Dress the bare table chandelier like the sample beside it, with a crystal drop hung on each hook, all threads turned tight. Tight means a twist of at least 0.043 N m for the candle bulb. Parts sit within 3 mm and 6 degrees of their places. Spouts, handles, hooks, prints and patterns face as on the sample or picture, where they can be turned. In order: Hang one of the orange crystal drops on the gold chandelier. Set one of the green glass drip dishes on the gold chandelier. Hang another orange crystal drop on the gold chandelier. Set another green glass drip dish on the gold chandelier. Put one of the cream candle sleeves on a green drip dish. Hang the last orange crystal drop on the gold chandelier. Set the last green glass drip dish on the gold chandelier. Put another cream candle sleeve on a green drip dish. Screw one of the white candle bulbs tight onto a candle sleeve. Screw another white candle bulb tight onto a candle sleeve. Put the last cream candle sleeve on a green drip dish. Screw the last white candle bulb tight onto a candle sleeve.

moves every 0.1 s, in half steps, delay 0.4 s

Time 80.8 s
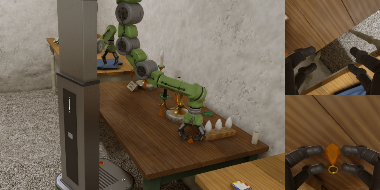C520 R568672577500600500405500531030t518477630i518523630m482523630r482477630e508595621 L438635810500600500402500520063t519540647i518461646m482460647r482540646e419589738

hold
Rm500500501
Rt500503501i500498501m500498501r500502501
Rt500505501i500496501m500496501r500504501
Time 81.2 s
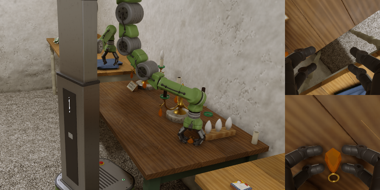C520 R568676577500600500405500531030t518477630i518523630m482523630r482477630e508595621 L438635810500600500402500520063t519540647i518461646m482460647r482540646e419589738

Ri500495500m500495500r500505500
Rt500503500i500495500m500495500r500505500
Rt500502500i500495500m500495500r500505500
Rt500502500i500495500m500495500r500505500
Rt500503500i500495500m500495500r500505500
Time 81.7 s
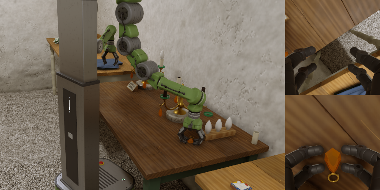C520 R568676577500600500405500531024t518480631i518521631m482521631r482480631e508595621 L438635810500600500402500520063t519540647i518461646m482460647r482540646e419589738

Rt500503500i500498500m500501500r500499500
Rt500504500i500501500m500501500r500499500
Rt500500499i500497498m500496498r500504498
Rt500501498i500493497m500492497r500508497
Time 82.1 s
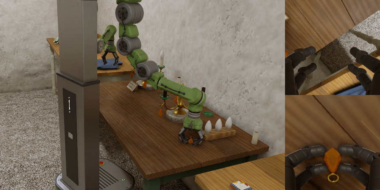C520 R568676577500600500405500531015t518484631i518515631m482516631r482484631e508595621 L438635810500600500402500520063t519540647i518461646m482460647r482540646e419589738

Rt500503497i500490495m500489495r500510495
Ri500492496m500491496r500509496
Ri500494497
Ri500495498
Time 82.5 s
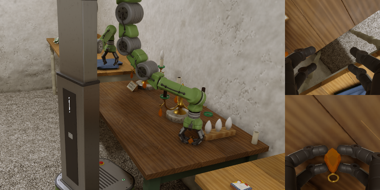C520 R568676577500600500405500531013t518485630i518515630m482516630r482484630e508595621 L438635810500600500402500520063t519540647i518461646m482460647r482540646e419589738

hold
hold
hold
hold
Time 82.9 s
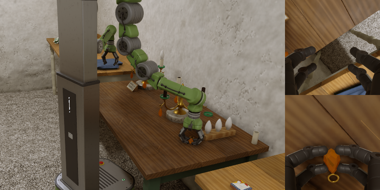C520 R568676577500600500405500531010t518485629i518512629m482514630r482485630e508595620 L438635810500600500402500520063t519540647i518461646m482460647r482540646e419589738

hold
hold
Rt500502499
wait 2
R498492501
R498478501500498500500
R502454501500490500500
R505432504501482502500
R515410513503468505500
R528396525506456508500
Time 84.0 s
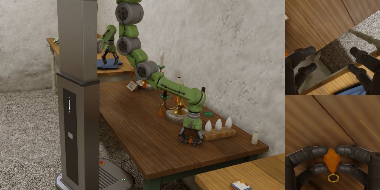C520 R568674577500600500405500530010t518485629i518512630m482514630r482485630e507595621 L438635810500600500402500520063t519540647i518461646m482460647r482540646e419589738

R546402542508446508500
R563416559510438509500
R573436572512434510500
R581456581512432508500
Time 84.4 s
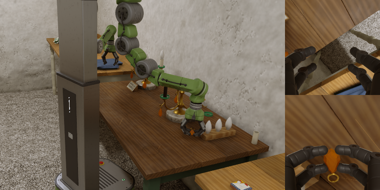C520 R571656580497600501400497508010t518485629i518512629m482514630r482485630e509590621 L438635810500600500402500520063t519540647i518461646m482460647r482540646e419589738

R582476585514434508500
R581490589515434506500
R576508594517438505500
R567526595516444502500
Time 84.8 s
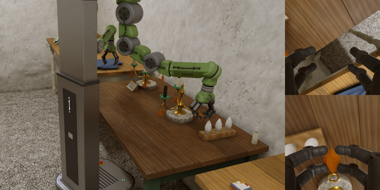C520 R584642593490599505406492466010t518485629i518512629m482514630r482485630e523579622 L438635810500600500402500520063t519540647i518461646m482460647r482540646e419589738

R553538592515452500500r500510495
R538542581513462499500
R514534560509476498500
R496522536505488497500
